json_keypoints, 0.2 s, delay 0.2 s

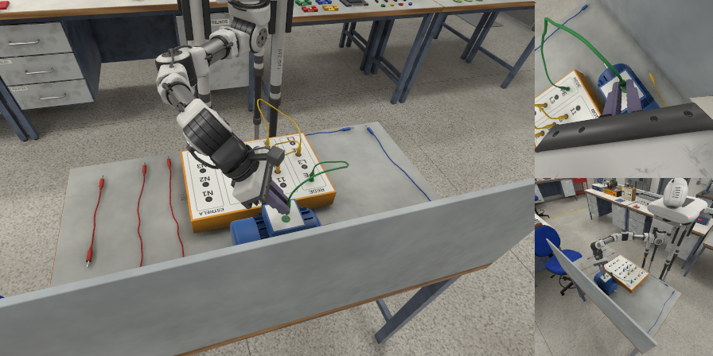R 907 -97 223, 27 59 -76, 91 -42 0, 10. Base. Camera 1272 -268 746, -63 23 -74, 29 96 5
{"arm": {"points": [873.9, -167.9, 314.6, 893.0, -90.7, 223.4, 920.7, -103.5, 223.5]}, "base": [0.0, 0.0, 0.000]}

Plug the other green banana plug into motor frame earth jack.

{"arm": {"points": [870.4, -168.4, 305.8, 894.3, -93.5, 214.6, 912.5, -101.8, 214.7]}, "base": [-0.1, 0.1, 0.000]}
